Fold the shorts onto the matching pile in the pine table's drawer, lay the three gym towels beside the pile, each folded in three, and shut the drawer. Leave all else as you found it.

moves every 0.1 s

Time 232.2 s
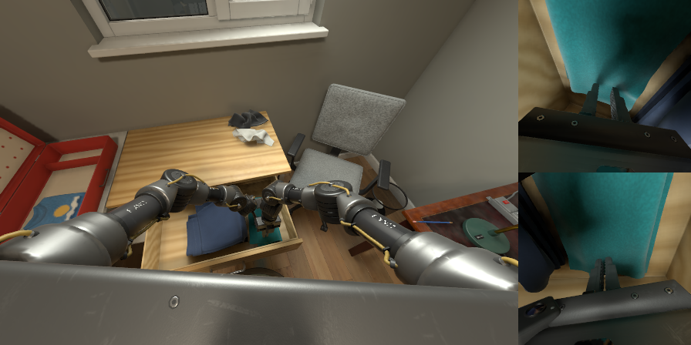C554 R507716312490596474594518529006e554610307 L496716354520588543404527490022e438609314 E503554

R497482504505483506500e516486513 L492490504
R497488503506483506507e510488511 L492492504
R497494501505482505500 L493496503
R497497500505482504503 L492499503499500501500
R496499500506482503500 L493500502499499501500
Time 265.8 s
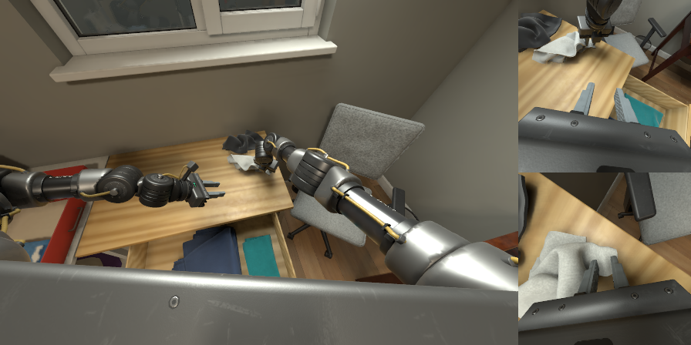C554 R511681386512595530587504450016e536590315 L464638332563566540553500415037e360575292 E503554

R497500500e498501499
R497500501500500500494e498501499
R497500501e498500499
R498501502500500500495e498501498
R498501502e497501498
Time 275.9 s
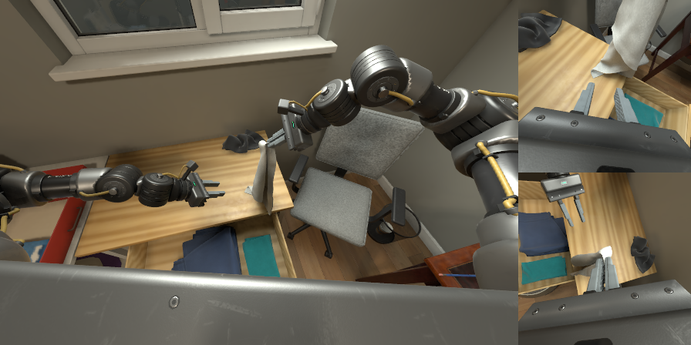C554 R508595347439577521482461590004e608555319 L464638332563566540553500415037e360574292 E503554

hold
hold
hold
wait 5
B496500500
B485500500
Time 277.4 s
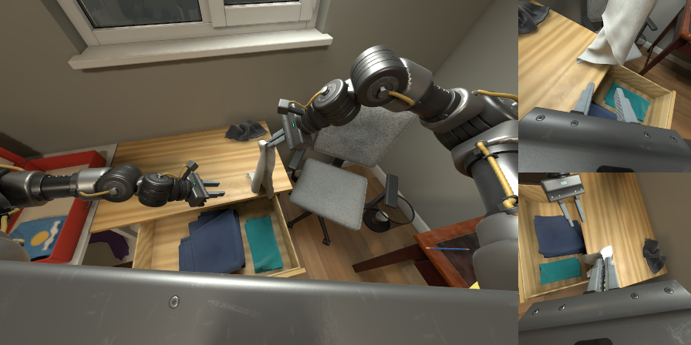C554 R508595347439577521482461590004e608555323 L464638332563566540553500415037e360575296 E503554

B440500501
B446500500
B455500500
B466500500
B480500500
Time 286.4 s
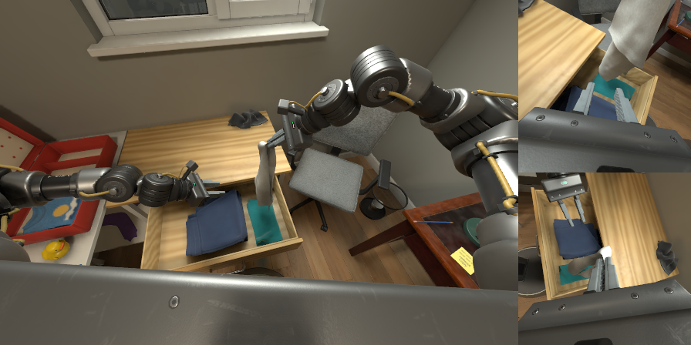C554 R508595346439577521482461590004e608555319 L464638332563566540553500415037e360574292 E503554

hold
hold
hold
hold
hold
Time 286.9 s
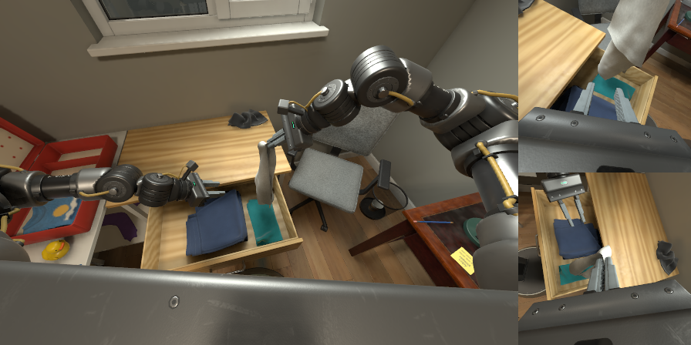C554 R508595346439577521482461590004e608555319 L464638332563566540553500415037e360574292 E503554

hold
hold
hold
hold
hold
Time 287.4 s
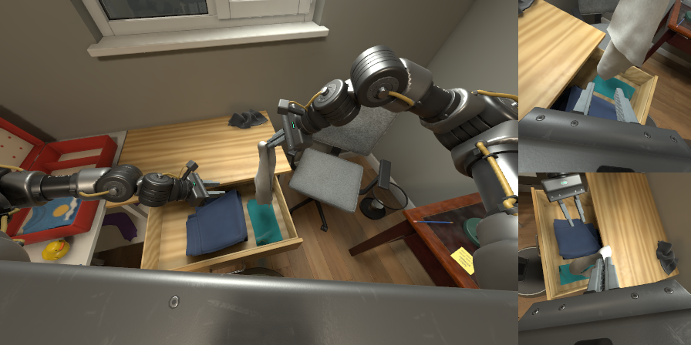C554 R508595346439577521482461590004e608555319 L464638332563566540553500415037e360575292 E503554

hold
hold
hold
hold
hold
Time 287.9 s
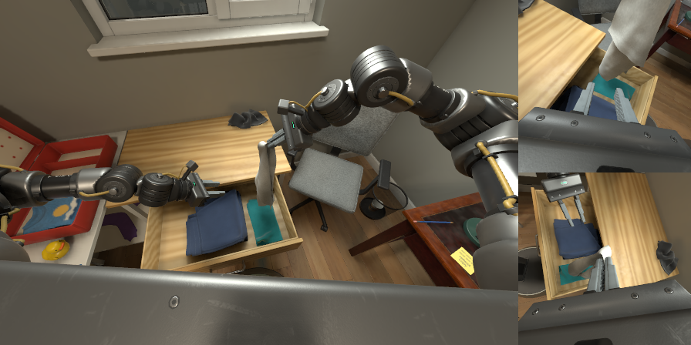C554 R508595346439577521482461590004e608555319 L464638332563566540553500415037e360574292 E503554

hold
hold
hold
hold
hold
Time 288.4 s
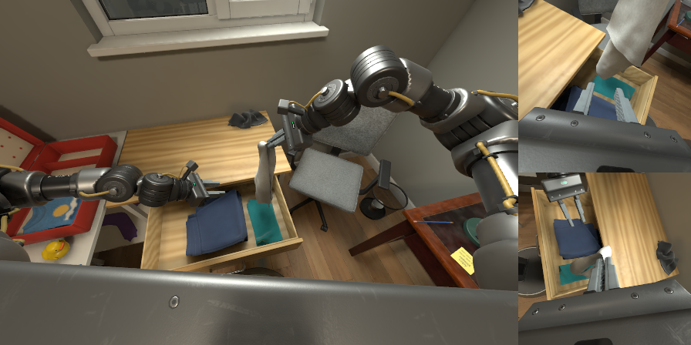C554 R508595346439577521482461590004e608555319 L464638332563566540553500415037e360575292 E503554

hold
hold
hold
hold
hold
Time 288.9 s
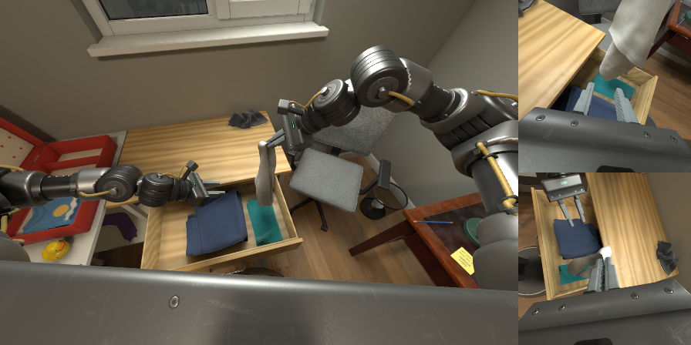C554 R508595346439577521482461590004e608555319 L464638332563566540553500415037e360574292 E503554

hold
hold
hold
hold
hold
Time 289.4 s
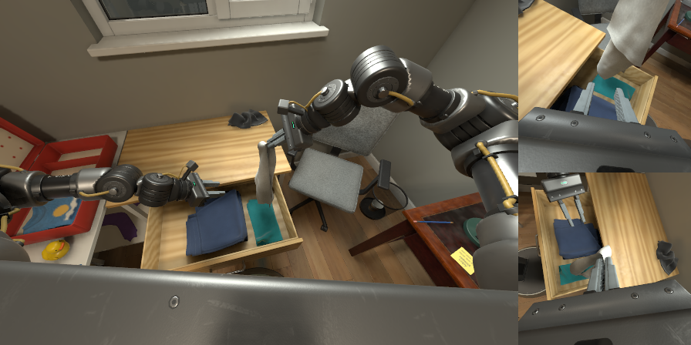C554 R508595346439577521482461590004e608555319 L464638332563566540553500415037e360574292 E503554

hold
hold
hold
hold
hold
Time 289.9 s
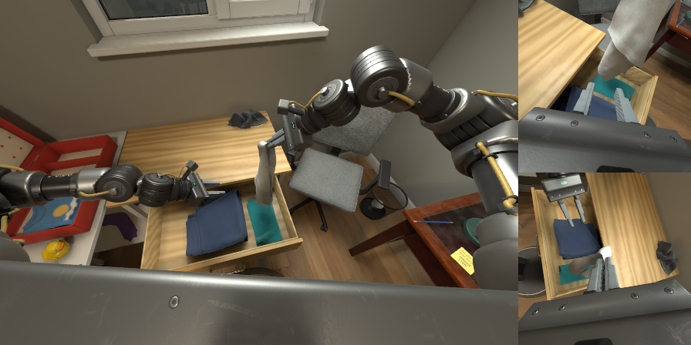C554 R508595346439577521482461590004e608555319 L464638332563566540553500415037e360574292 E503554

hold
hold
hold
hold
hold
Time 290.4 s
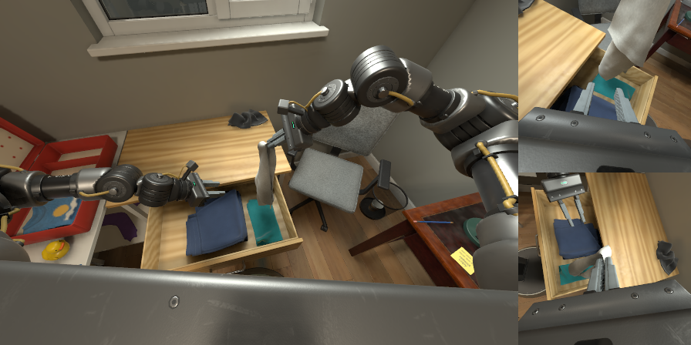C554 R508595346439577521482461590004e608555319 L464638332563566540553500415037e360574292 E503554

hold
hold
hold
hold
hold
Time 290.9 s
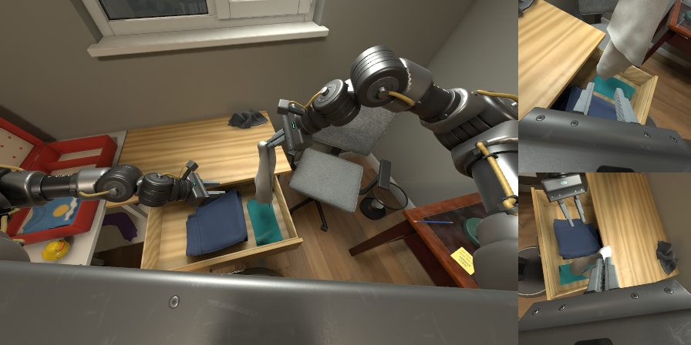C554 R508595346439577521482461590004e608555319 L464638332563566540553500415037e360574292 E503554

hold
hold
hold
hold
hold
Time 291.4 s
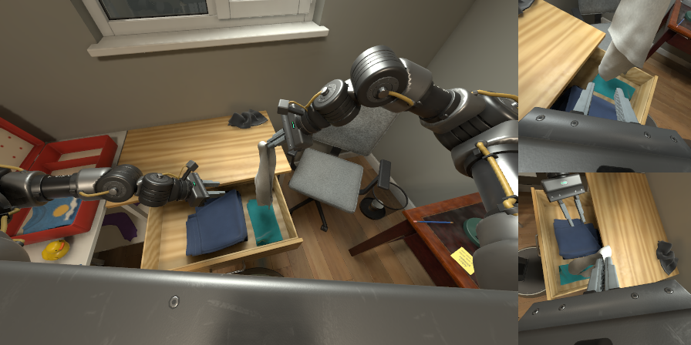C554 R508595346439577521482461590004e608555319 L464638332563566540553500415037e360575292 E503554

hold
hold
hold
hold
hold
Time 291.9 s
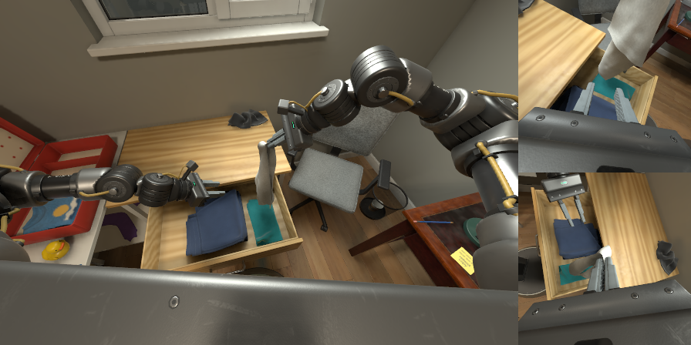C554 R508595346439577521482461590004e608555319 L464638332563566540553500415037e360574292 E503554

hold
hold
hold
hold
hold
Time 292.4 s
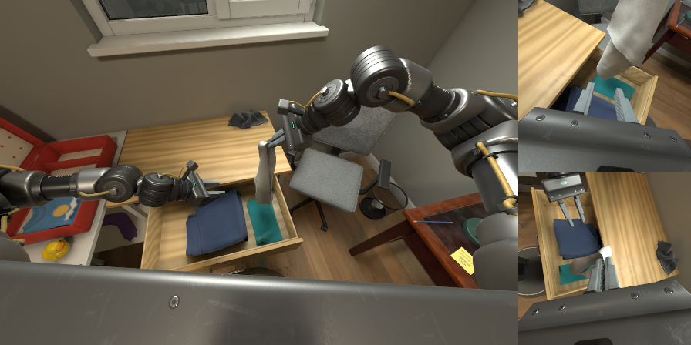C554 R508595346439577521482461590004e608555319 L464638332563566540553500415037e360574292 E503554

hold
hold
hold
hold
hold
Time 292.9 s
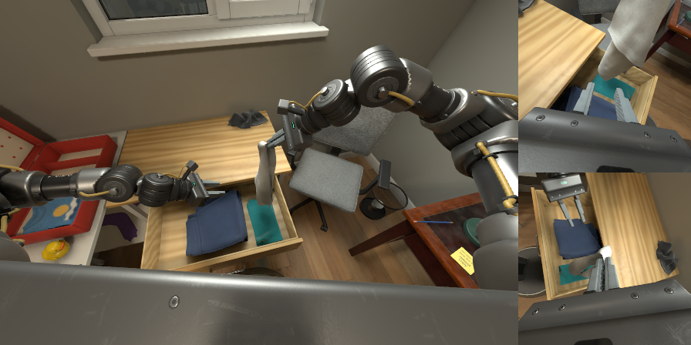C554 R508595346439577521482461590004e608555319 L464638332563566540553500415037e360574292 E503554

hold
hold
hold
R500500500502497499500 L501500501500502500500
R500500500503494499500 L502500502500504500500
R500499500505490498500 L504500504500506500500
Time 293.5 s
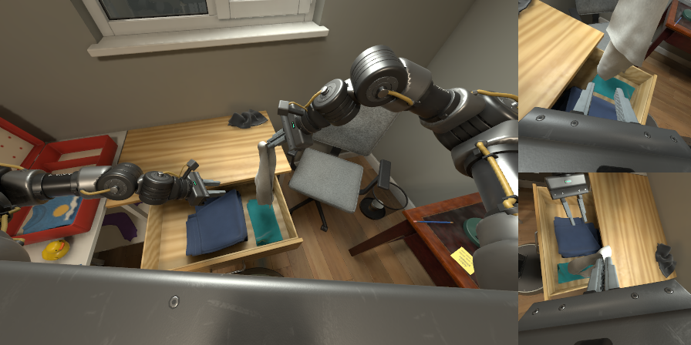C554 R508595346439577520477459588004e608555319 L465638333565566538550500413037e360574293 E503554

R500499499507487497500 L505499504500509499500
R500500499508485497500 L505499505500510499500
R500500499507485497500 L504499505500509500500
R500500500507486497500 L505499505500509500500
R499499500508486497500 L505500505500509499500
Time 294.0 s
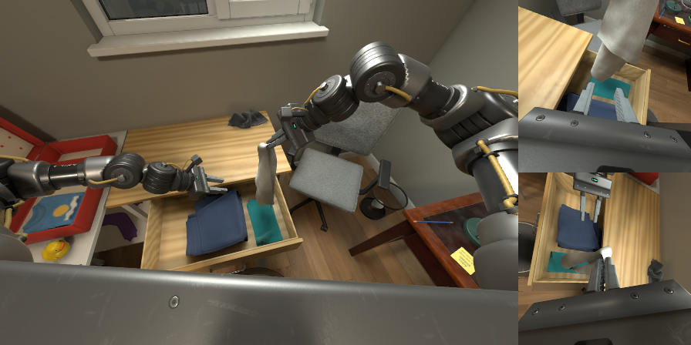C554 R508595346439578514454450573004e607553320 L468637335571566526535500406037e362573296 E503554

R500500500508486497500 L505500505500510499500
R500499499508485497500 L505499504500510499500
R500500499507485497500 L504499504500509500500
R500500499507486497500 L504499505500509500500
R500500500507486497500 L505499505500509500500
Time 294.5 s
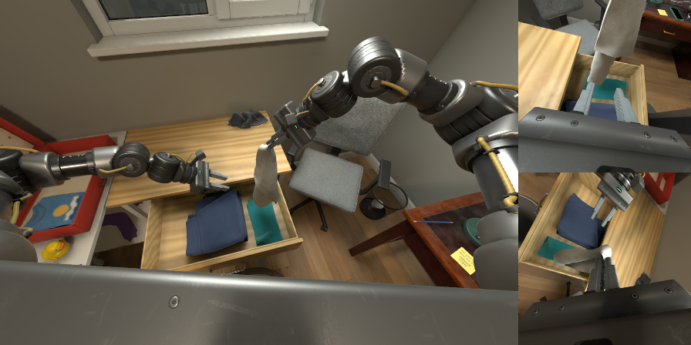C554 R507595346440579510436445554004e606551320 L470637337575565515520500402037e365572300 E503554

R500499500508485497500 L505500505500509499500
R500499500508485497500 L504500505500510499500
R500500499508486497500 L504499505500510499500
R500500499507486497500 L504499505500509500500
R500500500507486497500 L505500504500509500500
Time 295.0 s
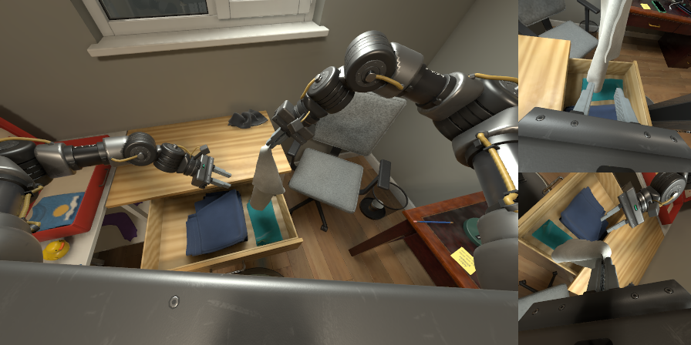C554 R507595346442582505422443525004e604549321 L472637340577564501501500400037e369571306 E503554

R500500500508485497500 L504500504500509500500
R500500499508485497500 L504500504500509499500
R501499499508485497500 L504499505500510499500
R501499500507486497500 L504499505500510500500
R501500500507486497500 L504499505500509500500e514492514
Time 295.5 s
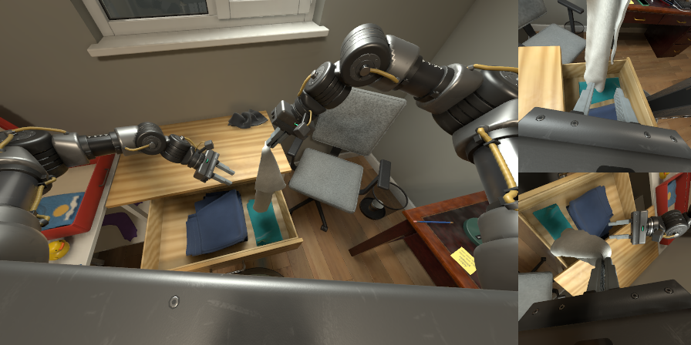C554 R508595346446584501416446497004e601545322 L474637343576563488484500401037e375569312 E503554

R500500500508486497500 L504500504500509500500
R500500500508485497500 L504500505500509499500
R500500500508485497500 L504500504500510499500
R500500500507485497500 L503500505500510500500
R501500500507486497500 L503499505500509500500
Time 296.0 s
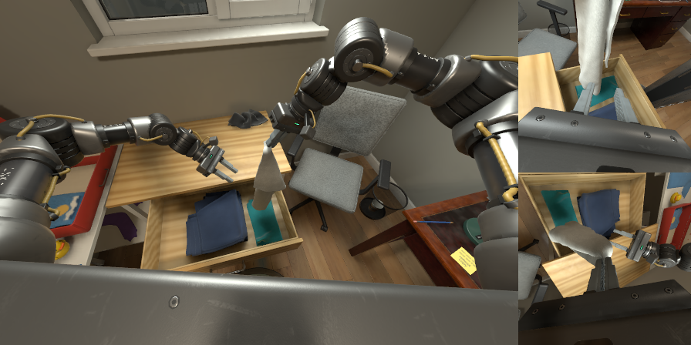C554 R508595346450587499418453468004e598542323 L476637345574562475468500405037e383566318 E503554

R501500500506489498500 L503499504500507500500
R500499500505492499500 L503499502500505500500
R500499499503495499500e499495500 L501499501500503500500
hold
hold
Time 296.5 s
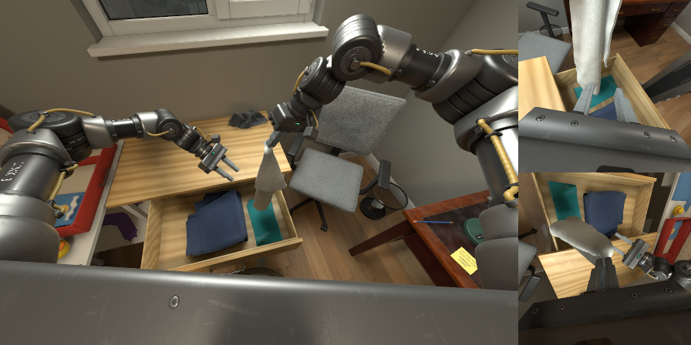C554 R508595346452588499421457457004e597539323 L477637346572562470461500408037e388565322 E503554

hold
R500500500
hold
hold
hold
